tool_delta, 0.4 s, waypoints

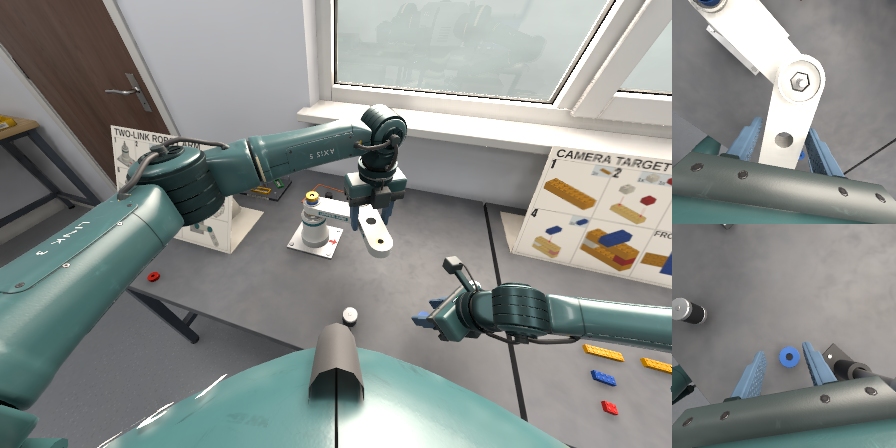R 202 507 231, -28 88 39, 79 -1 61, 51. L 75 369 376, 1 100 1, 97 -1 22, 59. Base. Head 0 45. Camera 550, 0 71 71, 100 0 0

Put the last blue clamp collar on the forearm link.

R490504515502499500500 L499501491500500500506 B500500500
